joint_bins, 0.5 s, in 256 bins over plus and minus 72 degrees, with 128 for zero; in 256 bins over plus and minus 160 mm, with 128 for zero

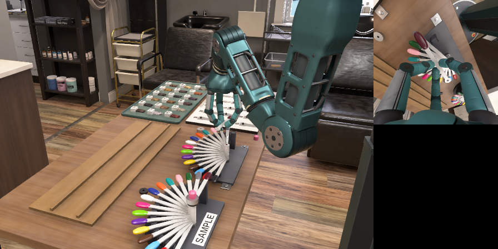R joints 47 2 132 -17 -101 -160, 268 -244 1006, -3 6 -100, -25 97 7, 8, tips 0 -11 150, 14 8 152, -9 5 150. Torso joints 790. Base. Camera 208 641 1401, 16 -90 -42, -98 -18 0

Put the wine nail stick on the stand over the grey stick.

128 124 129 127 132 119 0 128 128 128 128 128 128 128 128 128 128 128 128 128
